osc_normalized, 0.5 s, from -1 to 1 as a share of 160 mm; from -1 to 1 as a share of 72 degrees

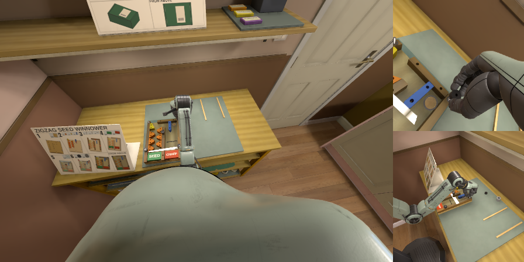R 675 -97 102, 0 0 -100, 100 3 0, 15, tips 20 36 148, 31 71 150, 8 71 150, -13 51 68. Base. Head -20 57. Camera 96 -24 781, 52 -19 -84, -34 -94 0

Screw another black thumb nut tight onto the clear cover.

[0.018, -0.009, -0.053, 0.009, -0.008, -0.039, 0.99, 0.000, 0.000, 0.000, 0.000, 0.000, 0.000, 0.000, 0.000, 0.000, 0.000, 0.000, 0.000, 0.000, 0.000, 0.000, 0.000, 0.000]
